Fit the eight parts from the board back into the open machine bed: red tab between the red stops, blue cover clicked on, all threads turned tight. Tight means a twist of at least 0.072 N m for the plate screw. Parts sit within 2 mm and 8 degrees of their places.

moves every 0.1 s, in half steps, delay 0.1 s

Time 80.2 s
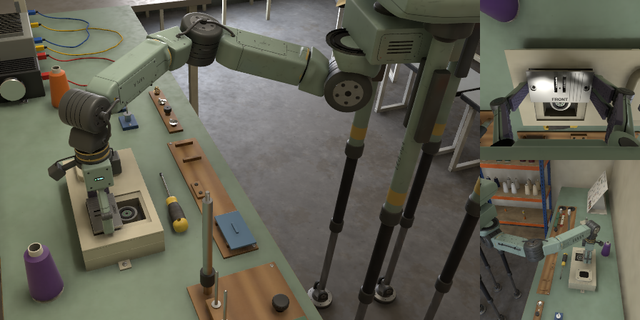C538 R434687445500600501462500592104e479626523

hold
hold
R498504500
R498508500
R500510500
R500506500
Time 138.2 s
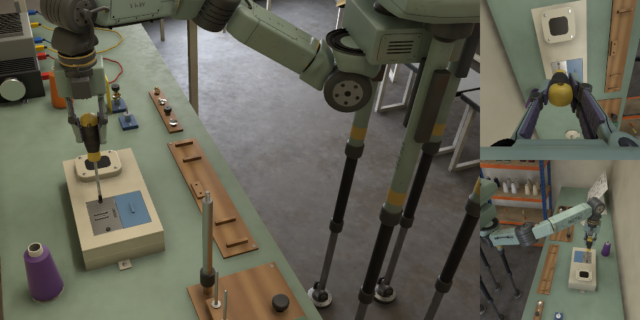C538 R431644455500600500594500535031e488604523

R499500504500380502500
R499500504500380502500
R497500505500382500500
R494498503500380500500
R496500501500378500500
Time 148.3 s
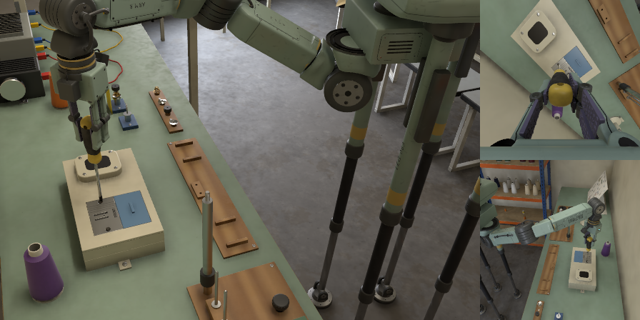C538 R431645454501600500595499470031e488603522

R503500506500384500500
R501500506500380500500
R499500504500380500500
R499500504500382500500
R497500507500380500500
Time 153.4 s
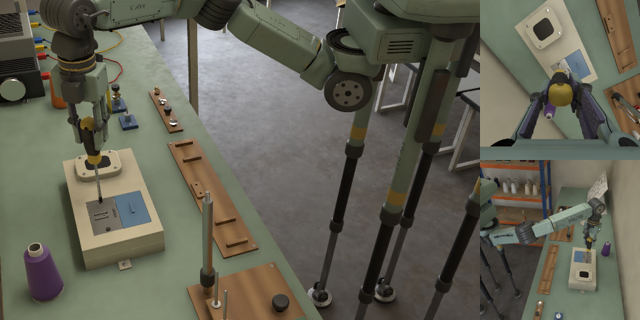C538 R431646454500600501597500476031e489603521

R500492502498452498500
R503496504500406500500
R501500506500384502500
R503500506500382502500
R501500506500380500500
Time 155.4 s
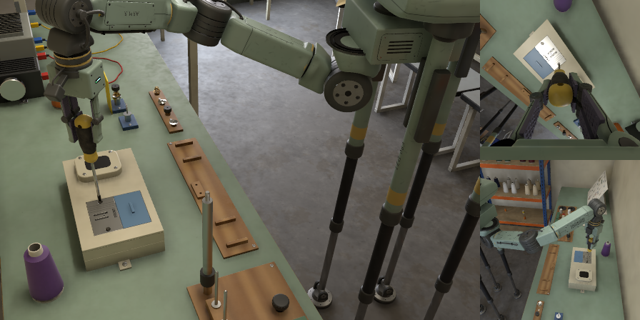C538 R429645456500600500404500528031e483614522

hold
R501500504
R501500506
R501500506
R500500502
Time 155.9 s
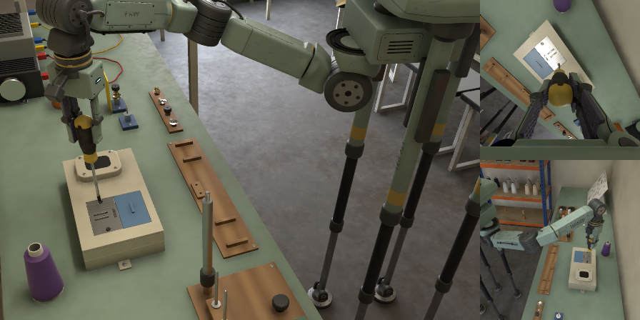C538 R429645457500600500404500528031e483614522

R500500498
R499500494
R499500494
R500502498
R500504502
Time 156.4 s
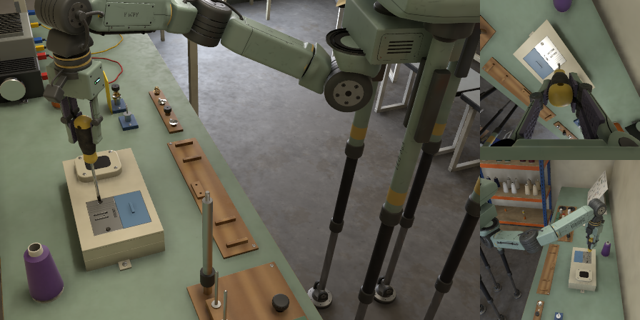C538 R429645456501600501404500528031e483614521

hold
R500500502498500500500
hold
hold
R502500500500544500500
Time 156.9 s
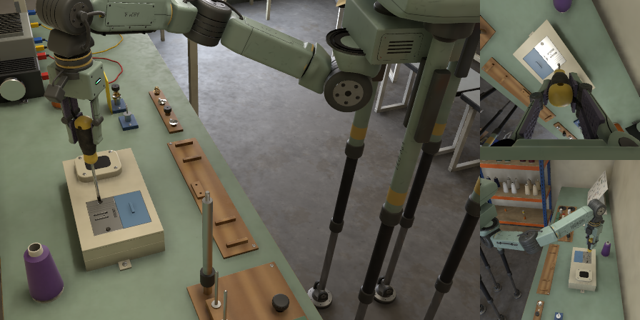C538 R429646457500600500404500528031e483614523

R504500501500588500500
R506500501500610500500
R506500501500608500500
R506500499500610500500
R504500499500610498500e502496502
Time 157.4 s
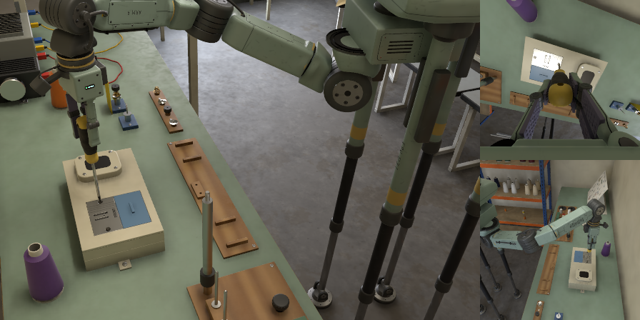C538 R430646457500600500446500584031e484612524

R504500497500610498500
R503500495500610498500
R505500495500608500500
R503500495500608500500
R501500496500608498500
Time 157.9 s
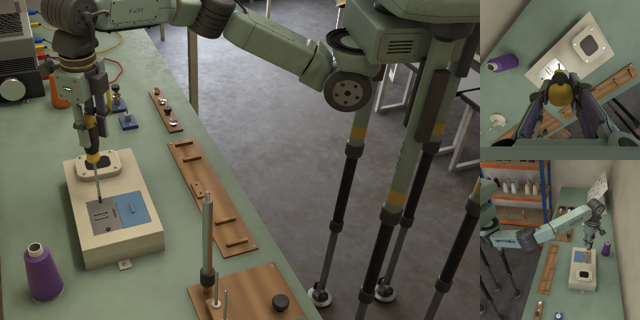C538 R431646456500600500542500591031e485609524

R499500494500610498500
R501500494500608500500
R499500494500610500500
R497500494498610500500
R497500496498602498500
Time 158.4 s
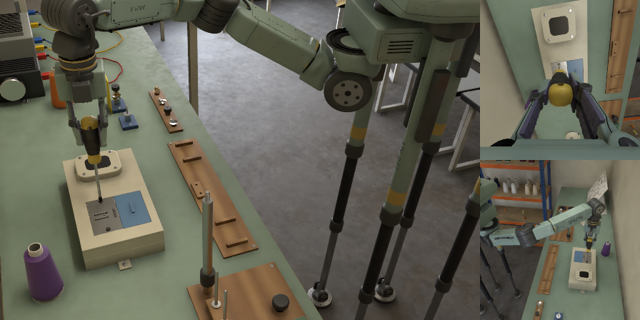C538 R431646455500600500599500515031e487605522

R500496498498562500500
R500492498498512500500
R502492500500452500500
R503496504500406500500
R503500506500386500500
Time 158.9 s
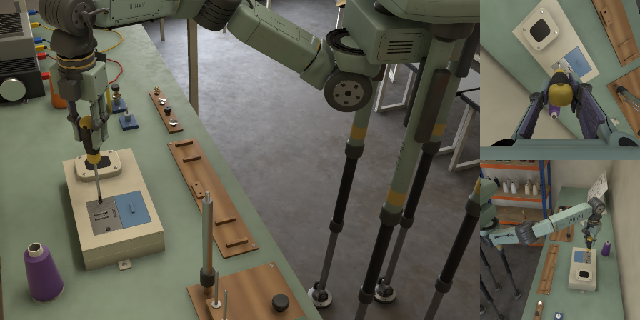C538 R431645454500600500598500483031e488603522

R501500506500380500500
R499500506500380500500
R499500506500382500500
R499500506500382500500
R497500505500380500500
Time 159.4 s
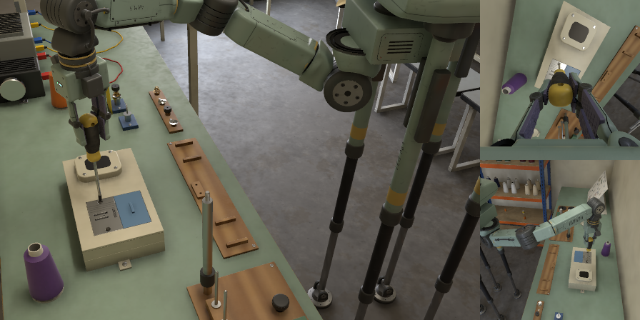C538 R431645456500600500562500578031e486608523

R497500505500380500500
R496500503500378500500
R494498501500382502500
R494498501500378500500
R493500497500380500500
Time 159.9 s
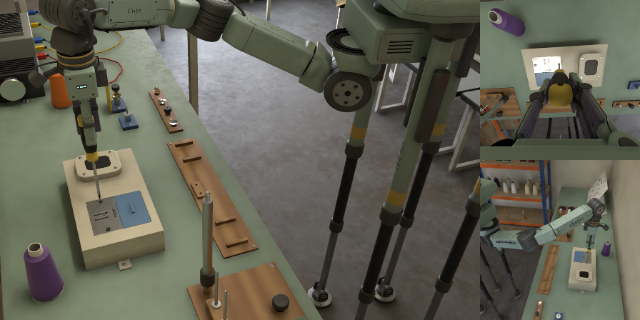C538 R430645457500600500458500591031e484611523

R495502495500384500500
R497502494500418500500
R498502498500456500500
R500502502500482500500
R501500504
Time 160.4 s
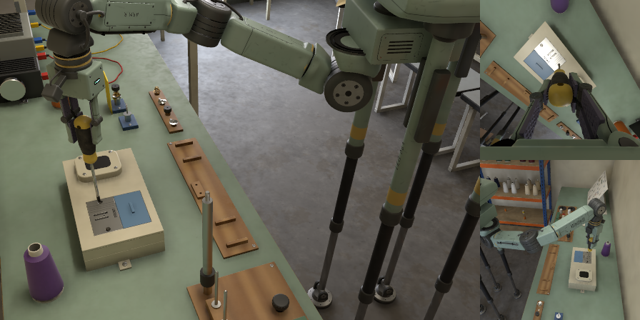C538 R429645456500600500405500531031e483614522

R501500506
R501500506
R500500502
R499500496
R499500492
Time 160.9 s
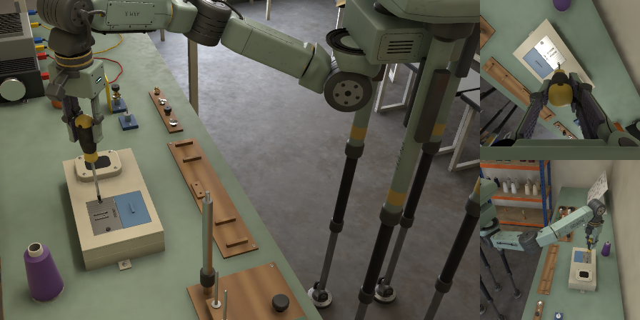C538 R429645457500600500404500529031e483614523

R499500492
R500500500
R501500504
R501500506
R501500506
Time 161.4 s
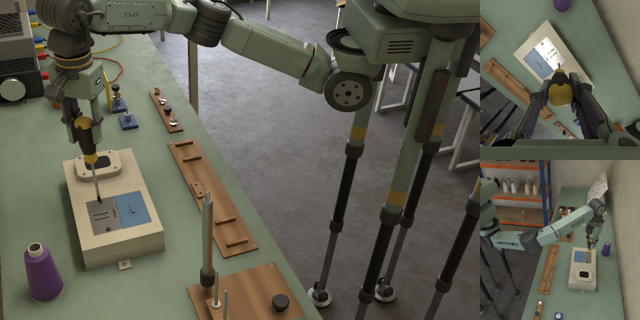C538 R429645456500600501404500529031e483614522

R500502502
R500504498
hold
hold
hold
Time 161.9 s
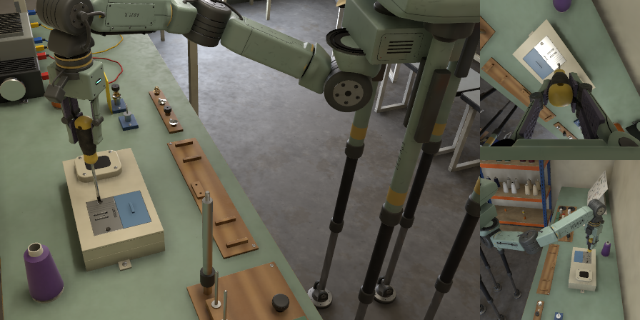C538 R429646457500600500404500529031e483614523

R502500502500544500500
R504500501500588500500
R506500501500606500500
R506500501500610500500
R506500499500608500500
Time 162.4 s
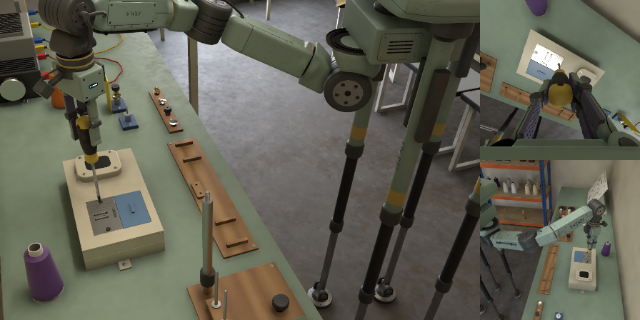C538 R430646457500600500430500572031e484613524

R506500497500606498500
R504500497500608498500
R503500495500610498500
R503500495500608498500
R503500493500610500500
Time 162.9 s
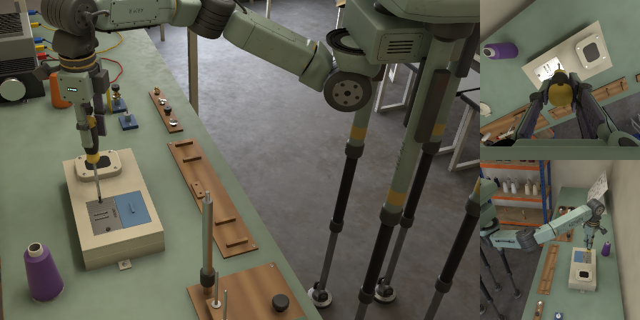C538 R431646456500600500522500597031e485609524

R503500493500608500500
R501500494498610498500
R499500494498610498500
R497500494498612500500e503494495
R497500494500610500500
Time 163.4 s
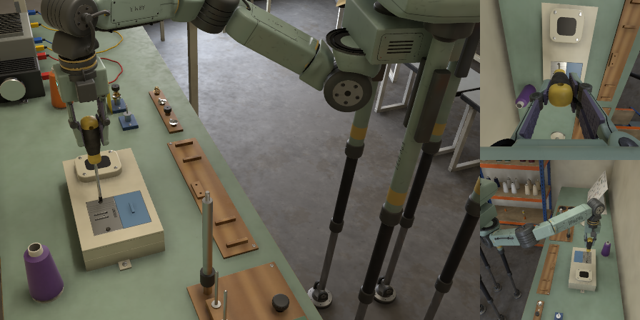C538 R431646455500600500594500534031e487605523

R495500497500604500500
R498500498500570500500
R500500500500530500500
hold
hold
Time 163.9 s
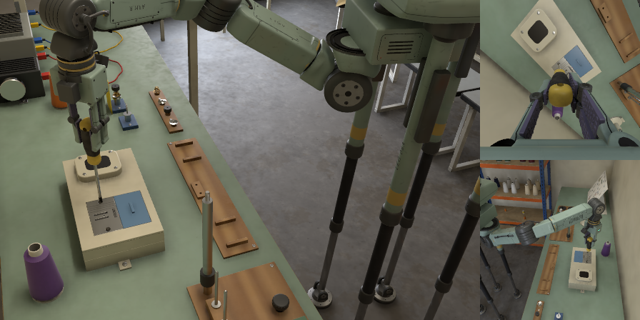C538 R431646454500600500595500468031e488604522

R500496500500498498500
R500492500500492498500
R500484500500492500500
R502480500500492502500
R504482497500476500500
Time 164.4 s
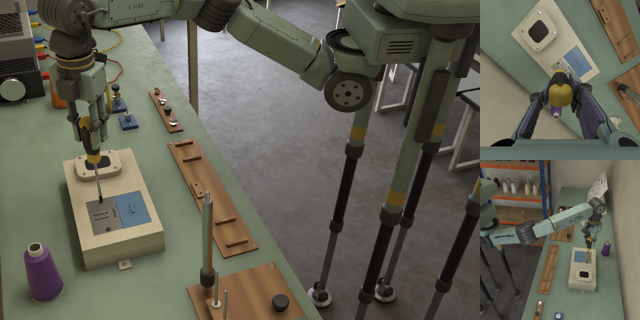C538 R431644454501600500596499471031e488604521

R503488495500454500500
R505494493500428500500
R509498493500410500500
R511500490500398500500
R509502491500390500500
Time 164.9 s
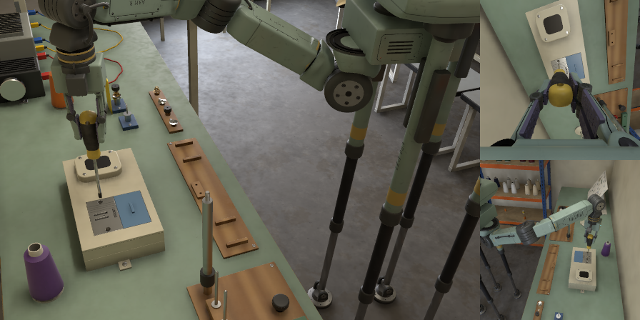C538 R432641453500600500598500520031e488604520

R507502491500388500500
R507500491500388500500
R505500491500386500500
R503500491500386500500
R503500491500388500500
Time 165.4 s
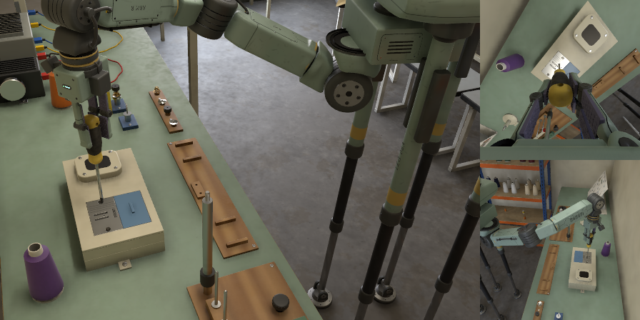C538 R434642450500600500534500594031e486608519

R500502490500386500500
R500502488498386500500
R500500486500386500500
R502500486500386500500
R501500484500386500500
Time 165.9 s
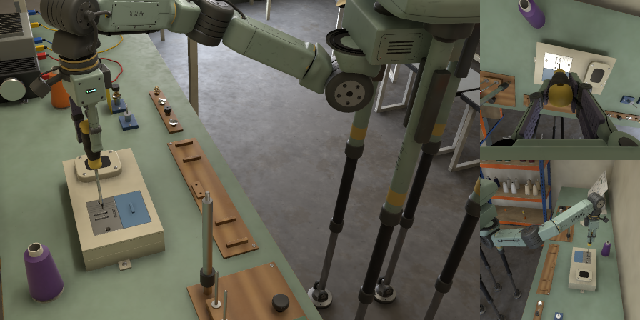C538 R434642448500600500437500578031e484611516

R500502484500388500500
R499502482500388500500
R501500482500386500500
R503500479500388500500
R503500479498386500500
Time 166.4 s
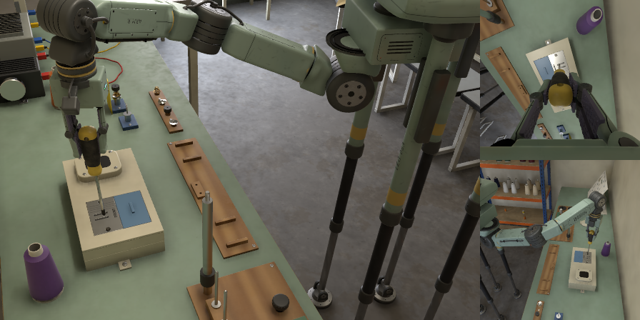C538 R434642443500600500401500485031e484614511

R505502479498386500500
R507500479500388500500
R507500479500390500500
R509500480500392500500
R508502485500400502500
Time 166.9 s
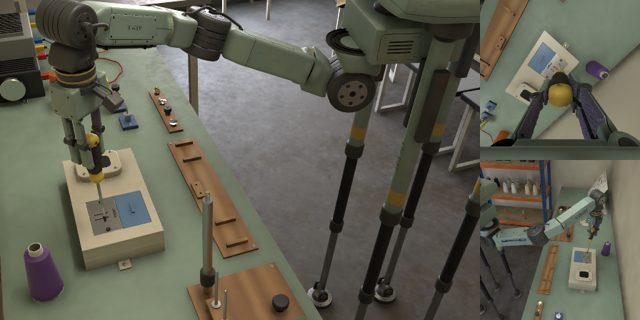C538 R436643437500600500462500408031e484615506

R508500487500418500500
R506500489500438500500
R505500491500458500500
R503500495500474500500
R502498498500488500500
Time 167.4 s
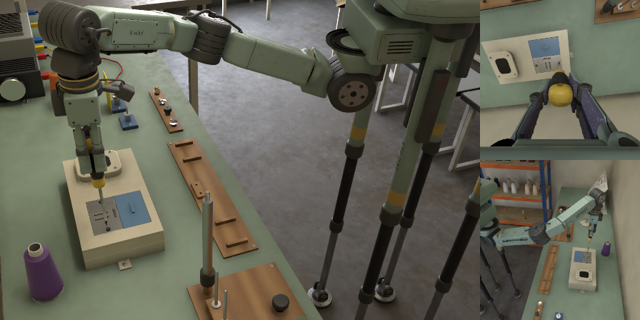C538 R437643434500600500528500404031e484616504

R500498500
hold
hold
hold
R498504500
R498510498
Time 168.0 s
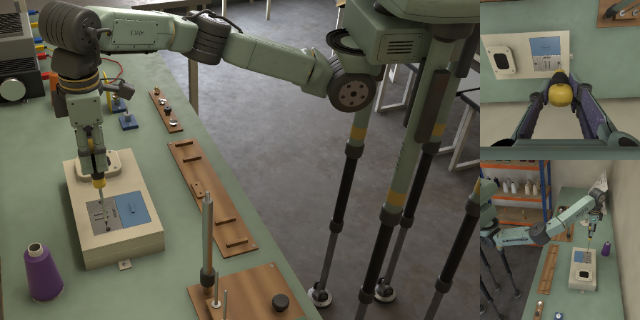C538 R438643434500600500534500406031e484616503

R498510498
R498506500
R502502502
R504500501
R504500501
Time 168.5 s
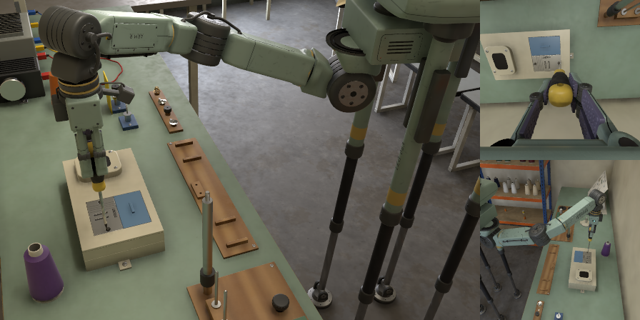C538 R437645434500600500533500406031e483617504

R504500501
R502500500
R498500498
R495500497
R495500497
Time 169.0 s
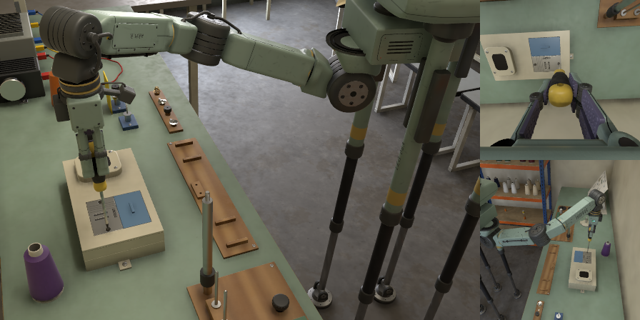C538 R438645434500600500533500406031e483617504

R498500500
R502500502
R504500501
R504500501
R500502500
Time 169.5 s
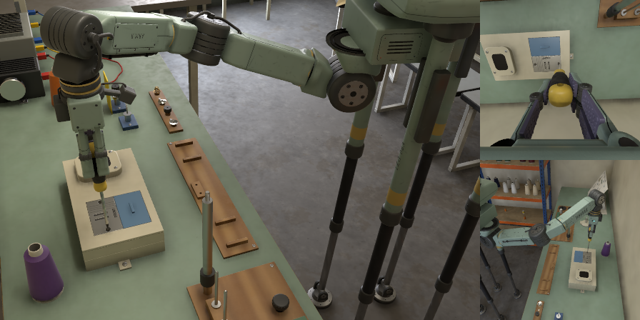C538 R438645434500600500533500406031e483617504

R498504498
hold
hold
hold
R496500503500544500500
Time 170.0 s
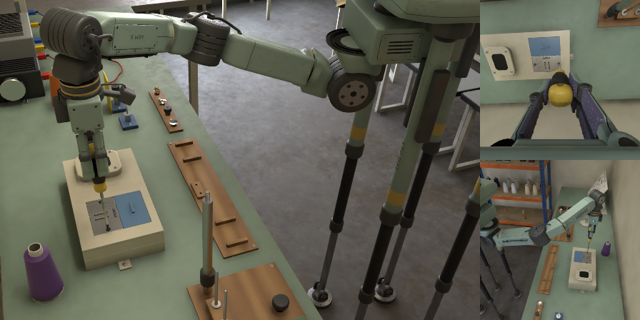C538 R438645433500600500533500406031e483617504

R495500505500590500500
R495500507500612500500
R497500507500612500500
R499500506500612500500
R501500506500612500500
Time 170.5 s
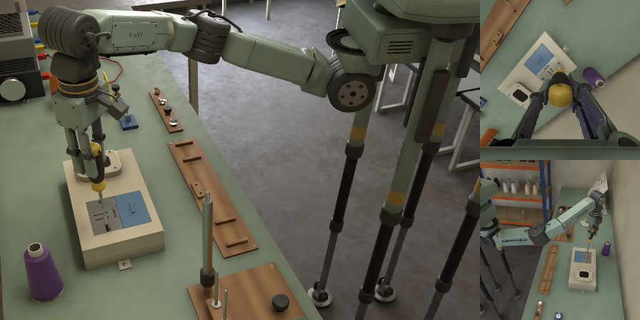C538 R437645435500600500454500411031e483616505

R501500506500612500500
R503500506500612500500
R503500506500608500500
R505500503502612500500e501500504
R505500503502610500500
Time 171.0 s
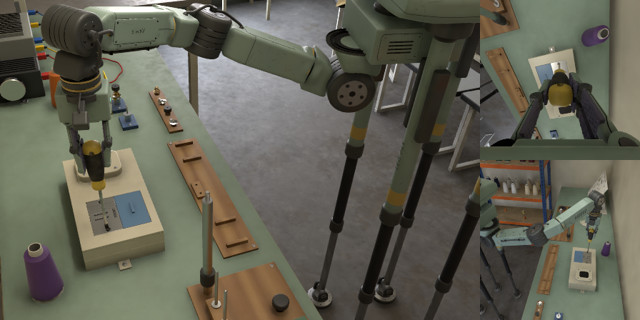C538 R437645436500600500400500493031e484614508

R507500503500612500500
R507500503500612500500
R506500501500612498500
R506500499502610498500
R508500497502612500500
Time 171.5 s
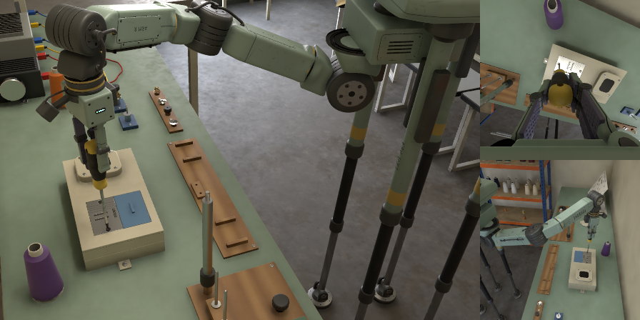C538 R439645437500600500442500582031e484613510

R507500495502610500500
R505500495500612498500
R503500495500612498500
R503500493500612498500
R501500492500610498500
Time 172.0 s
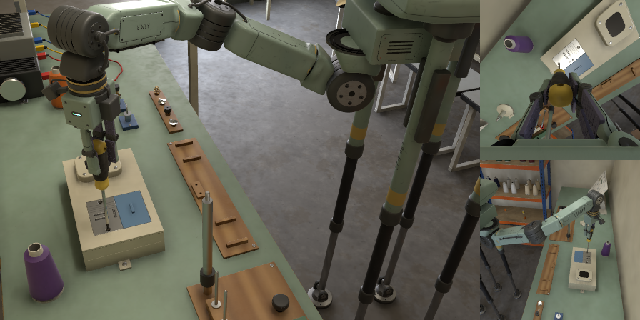C538 R440645436500600500540500592031e485610509

R501500494500610498500
R499500494500612500500
R497500494500610500500
R495500495500614498500
R495500497500602500500
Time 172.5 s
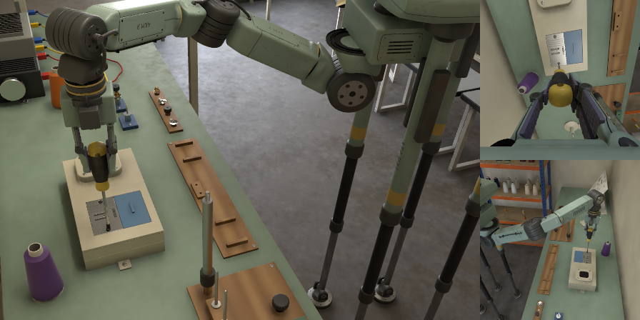C538 R440645434500600500599500514031e487607507

R498496498500562500500
R500492500500512500500
R502492502500452500500
R505496503500406500500
R505500505500384500500
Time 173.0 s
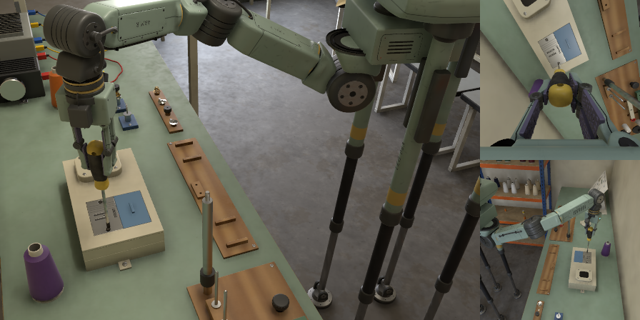C538 R440644434500600500600500502031e488605506

R503500508500382500500
R501500506500382500500
R501500506500378500500
R499500506500378500500
R497498509500380500500
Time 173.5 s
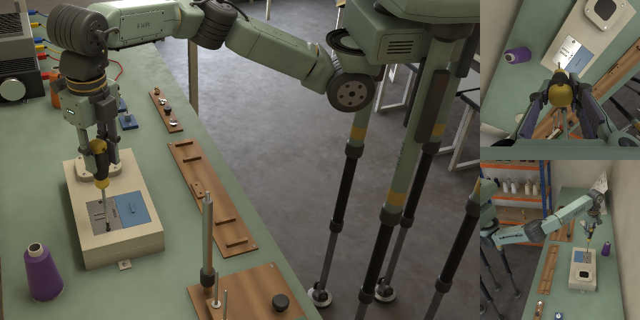C538 R440644435500600500545500590031e486608508

R495500507500380500500
R495500505500380500500
R494500503500382500500
R494500501500380500500
R493500497500380500500
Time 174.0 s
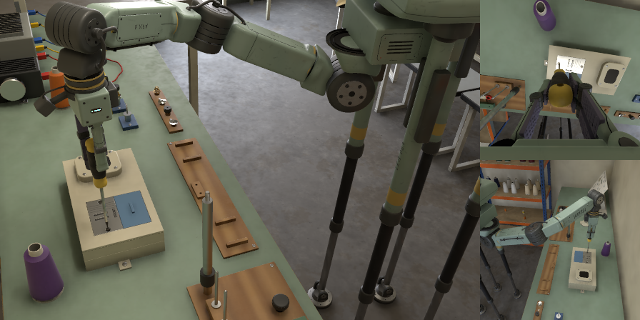C538 R439644437500600500441500581031e485612509

R493500495500384500500
R495502497500420500500
R498502498500456500500
R500502502500482500500
R501500504
